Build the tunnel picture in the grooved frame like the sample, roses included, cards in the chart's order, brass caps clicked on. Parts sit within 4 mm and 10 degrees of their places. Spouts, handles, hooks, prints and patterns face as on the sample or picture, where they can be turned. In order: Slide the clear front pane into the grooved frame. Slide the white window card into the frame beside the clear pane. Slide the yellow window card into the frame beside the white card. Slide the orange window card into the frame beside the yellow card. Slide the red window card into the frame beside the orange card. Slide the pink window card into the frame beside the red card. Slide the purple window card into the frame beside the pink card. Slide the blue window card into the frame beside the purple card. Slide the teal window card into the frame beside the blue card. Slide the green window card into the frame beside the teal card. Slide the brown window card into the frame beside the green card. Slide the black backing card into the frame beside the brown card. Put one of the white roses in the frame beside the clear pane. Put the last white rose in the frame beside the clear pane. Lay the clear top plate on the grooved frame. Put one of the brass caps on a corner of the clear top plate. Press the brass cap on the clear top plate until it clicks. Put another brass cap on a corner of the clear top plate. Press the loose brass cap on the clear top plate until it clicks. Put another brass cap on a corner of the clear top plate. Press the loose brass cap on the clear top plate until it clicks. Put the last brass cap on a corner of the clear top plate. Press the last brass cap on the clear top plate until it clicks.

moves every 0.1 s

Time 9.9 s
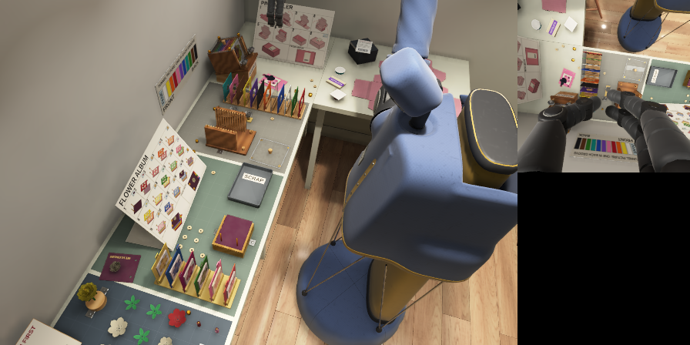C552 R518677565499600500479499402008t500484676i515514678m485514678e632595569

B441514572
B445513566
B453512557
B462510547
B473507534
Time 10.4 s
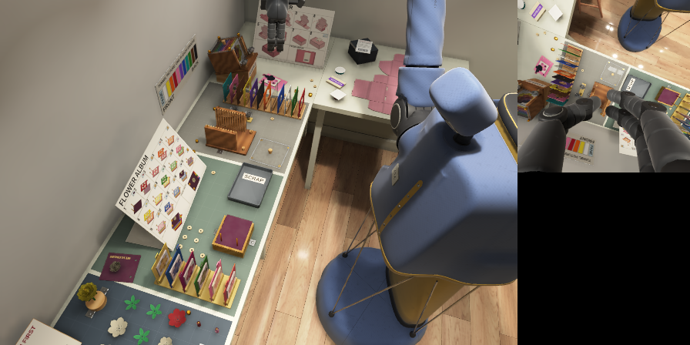C552 R515677529499600500501500400008t500484676i515514678m485514678e625595556

B485504519
hold
hold
hold
hold
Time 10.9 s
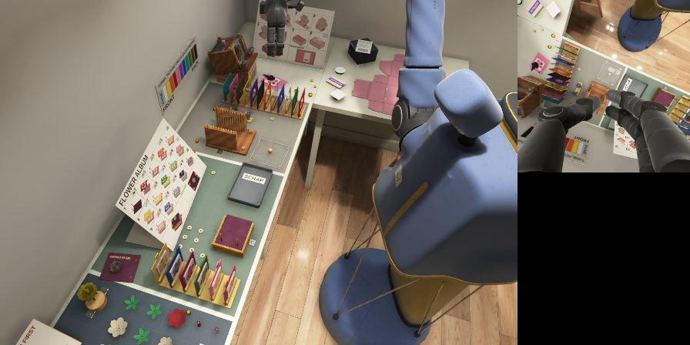C552 R515678526499600499503499400008t500484676i515514678m485514678e624595555

hold
hold
hold
hold
R502510506500496500500
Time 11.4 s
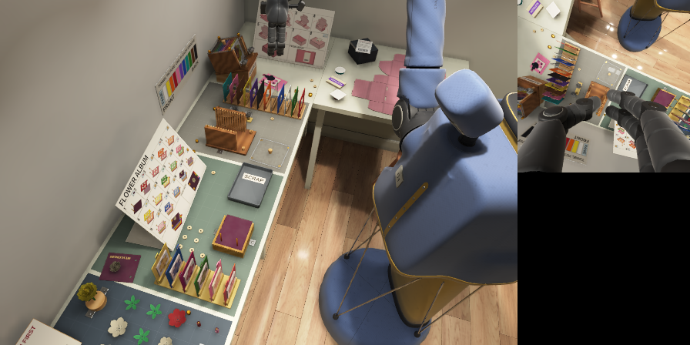C552 R515678526499600499503499400008t500484676i515514678m485514678e625595555

R504522513500491500500
R505533521499486500500
R505540525499483500500
R505544527499482500500
R504543527500483500500
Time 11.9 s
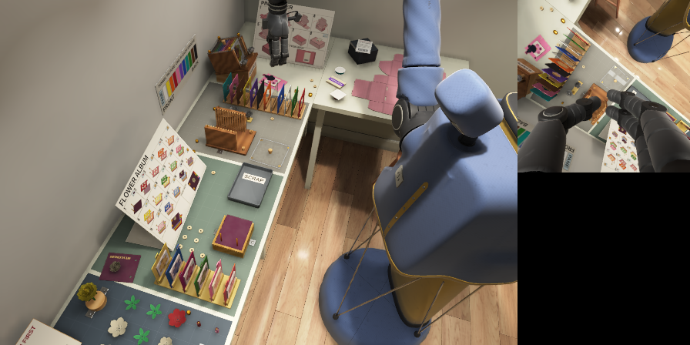C552 R517698539500600497531498405008t500484676i515514678m485514678e626604567

R503542528500483500500
R503540530500482500500
R503540532500482500500
R503538533500482500500
R504537534500483500500
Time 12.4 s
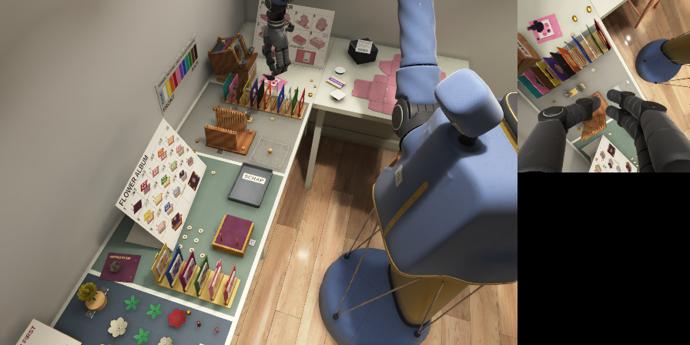C552 R518721557502600496560496420008t500484676i515514678m485514678e625615578

R504537535500483500500
R504537535500482499500
R504537535501482499500
R503537535501483500500
R503537534500483500500
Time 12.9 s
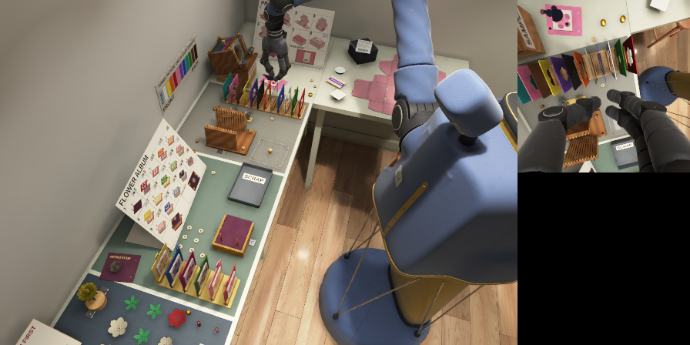C552 R519742576504600496583494444008t500484676i515514678m485514678e622623586

R504537532500482500500
R503536529501482500500
R502531522501485500500
R502526516501488500500
R502519509
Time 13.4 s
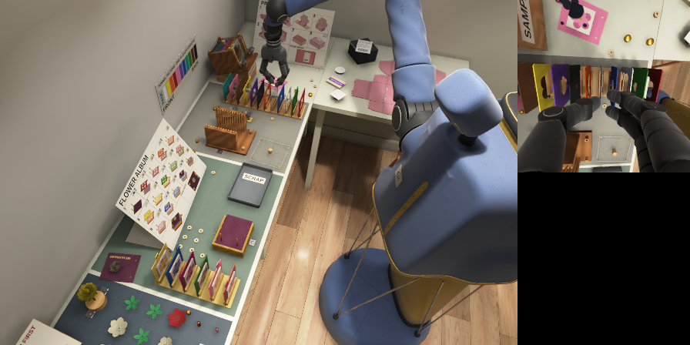C552 R520761589506600498595493469008t500484676i515514678m485514678e617630590

R502512504501498501500
R502506501
hold
hold
hold
R500499499
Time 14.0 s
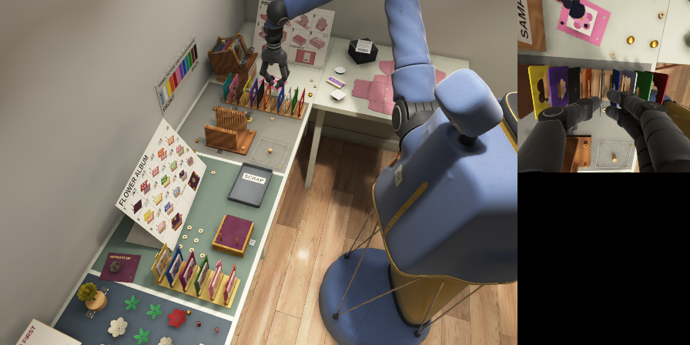C552 R520763590506600498595494470008t500484676i515514678m485514678e617632592

hold
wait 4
R502497498
hold
hold
hold
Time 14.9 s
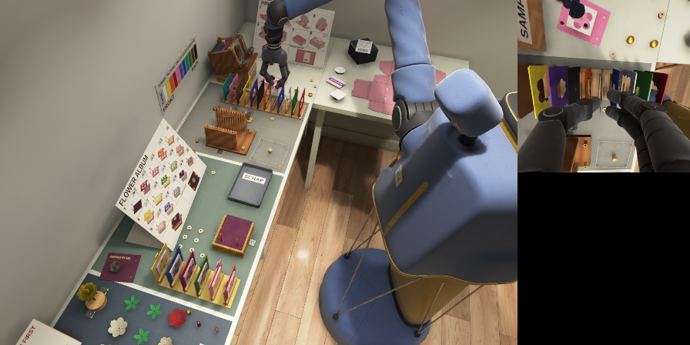C552 R520763590506600498595494469008t500484676i515514678m485514678e617632592

R500506499499500499500
R500513499499500497500
R500515499
R500513499
R501508498
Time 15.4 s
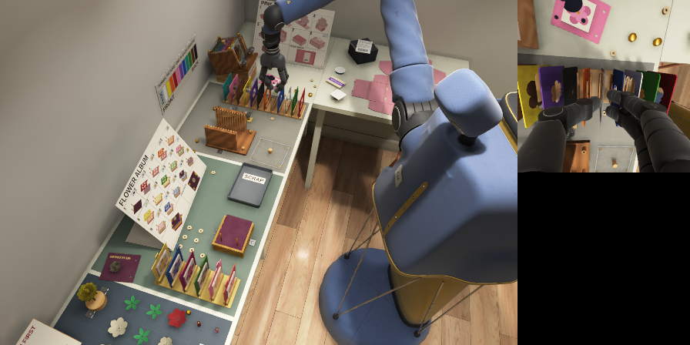C552 R520770590509600497595491470008t500484676i515514678m485514678e613635593

R502503498
hold
hold
Rt500504500i500495500m500495500
Rt500505500
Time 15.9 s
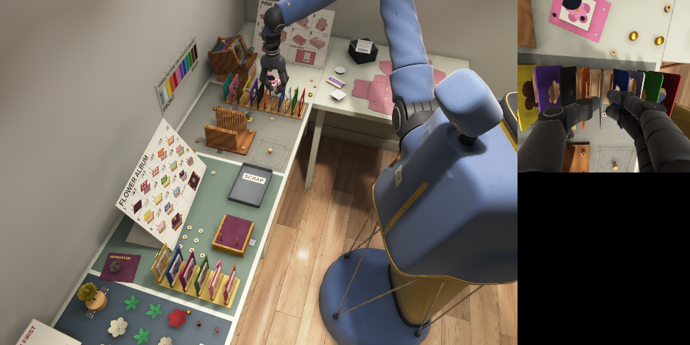C552 R520771590508600497595491470006t500485677i515514678m485513678e613636593

Rt500505500i500494500m500494500
Rt500505500i500495500m500495500
Rt500503499i500497499m500497499
Rt500509495i500493496m500493496
Rt500515492i500488494m500488494
Rt500516492i500487494m500487494
Rt500516492
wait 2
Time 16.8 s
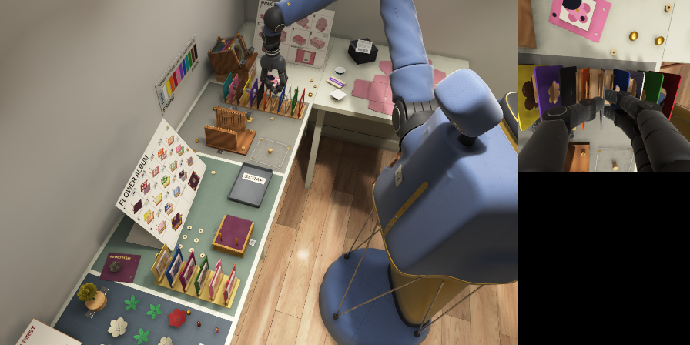C552 R520771590508600497595491470000t500489676i515508678m485508678e613636593

R500487500
R500475498
R498464491
R496458484499500501500
R495455480
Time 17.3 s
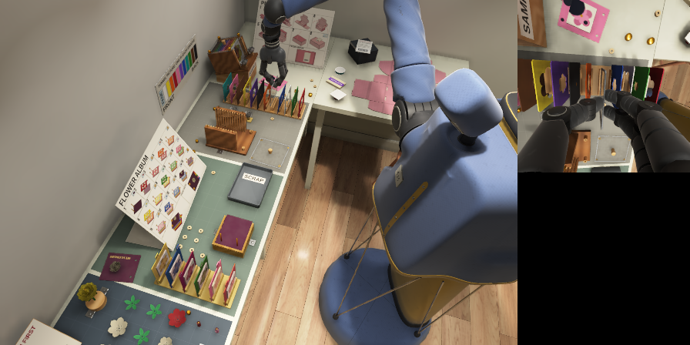C552 R519758587507600497595492470000t500490676i515508678m485508678e616629589

R494455477498500501500
R488458473
R482464469498500501500
R474478465
R468491463498500501500
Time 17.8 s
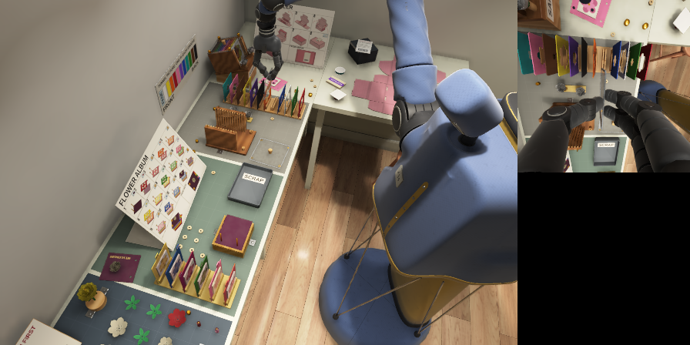C552 R510738572506600495595493470000t500490676i515508678m485508678e613620581

R465498463498500501500
R466500463498500501500
R467500461498500502500
R469501460498500502500
R473501460498500502500
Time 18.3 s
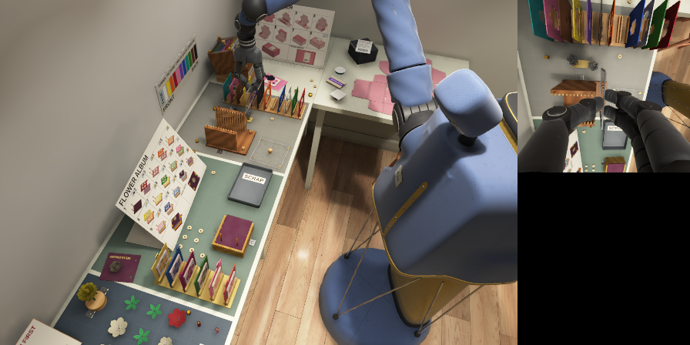C552 R492739551505600492595493470000t500490676i515508678m485508678e594619575

R477501460
R482502465
R488502471e481514504
R493503480e487518510
R497505490
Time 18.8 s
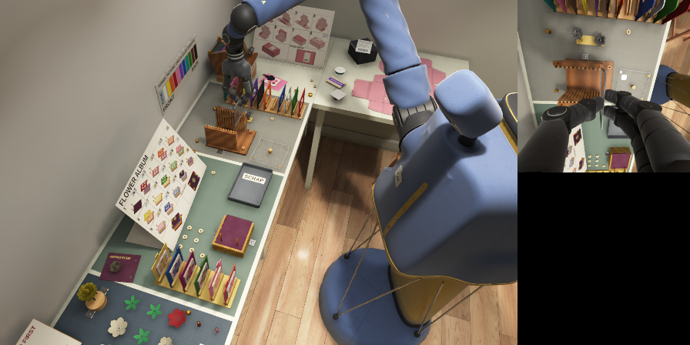C552 R482741535504600491595494470000t500490676i515508678m485508678e583622572

R500503495
hold
hold
R501499499
hold
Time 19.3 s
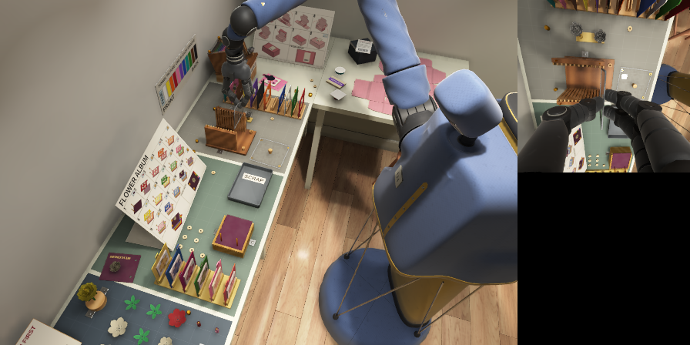C552 R482742534503600491595494470000t500490676i515508678m485508678e582623573

hold
hold
hold
R500500499500500499500
R499502499499500498500
R498504499499500498500
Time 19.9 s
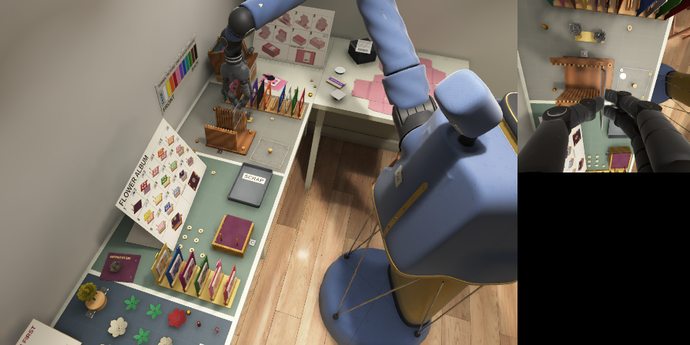C552 R482743534505599490595492470000t500490676i515508678m485508678e581623572

R500504500
R502504500
R502503501
R502503502
R502504500501500499500
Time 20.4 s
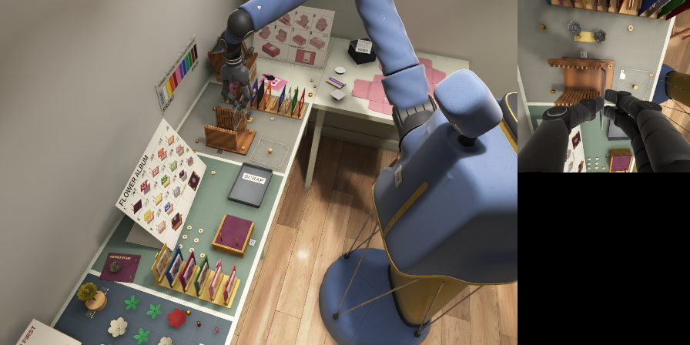C552 R482746535506599490595491470000t500490676i515508678m485508678e580624573

R501504499502500499500
hold
hold
R502498499
hold
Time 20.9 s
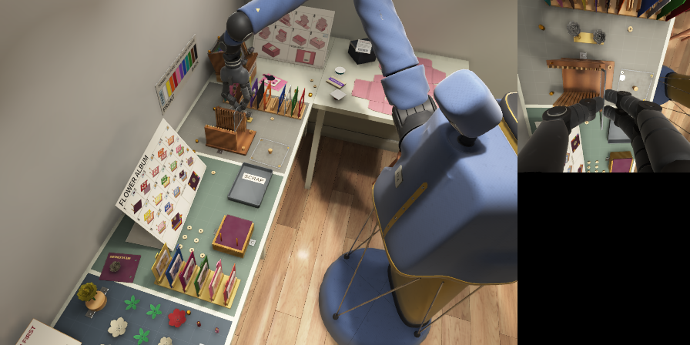C552 R482747534507599491595491470000t500490676i515508678m485508678e578624572

R501500498501500500500
R500505496503500499500
R499514493505500498500e480510497
R499531493505500499500e475525507
R500546496
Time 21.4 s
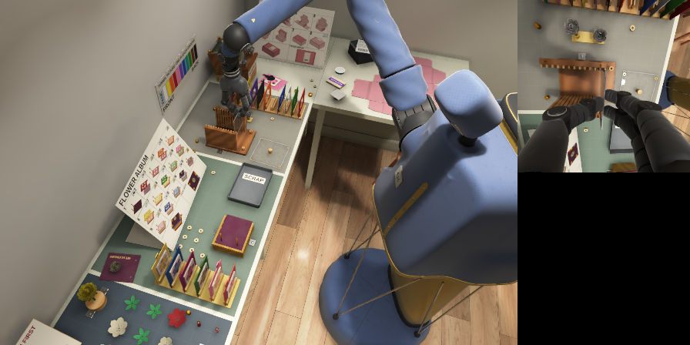C552 R481758532509600497595491470000t500490676i515508678m485508678e571628571

R501543499501500500500
R502530499
R502514498
R501505499
R501499499
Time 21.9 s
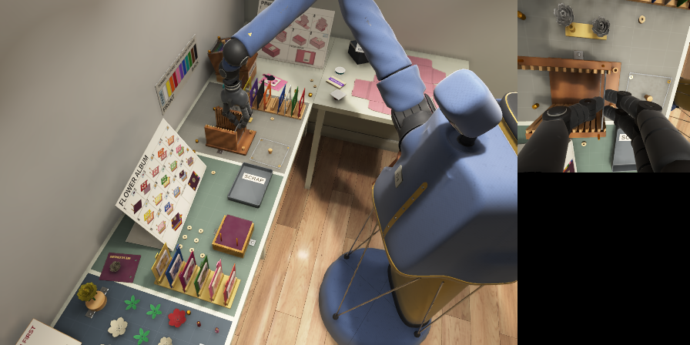C552 R481770533509600498595491469000t500490676i515508678m485508678e566634573

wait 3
Rt500508496i500493497m500493497
Rt500501500i500499500m500499500
Rt500499500i500502500m500502500
Rt500498500i500503500m500503500
Rt500497499i500503499m500503499
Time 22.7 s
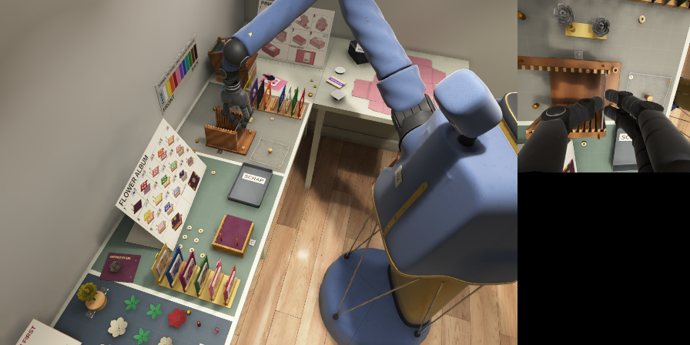C552 R481770533509600498595491469001t500487676i515511678m485511678e566635573

Ri500502500m500502500
Rt500499500i500503500m500503500
Rt500499500
R502492500t500499501
R504481502
R511475508
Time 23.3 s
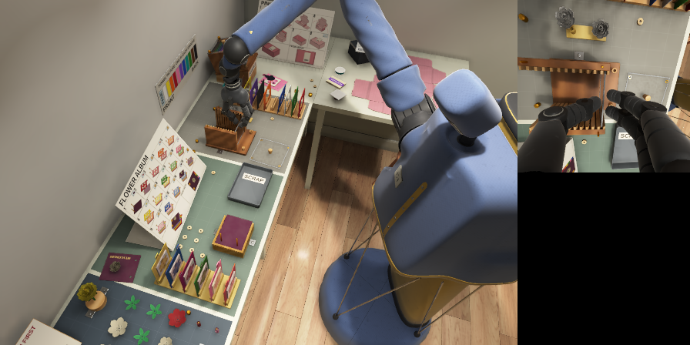C552 R482766533508600498595491469007t500484676i515514678m485514678e568633573

R520477517
R528485526
R534493533e535510527
R538499535500500499500e537514529
R539501536
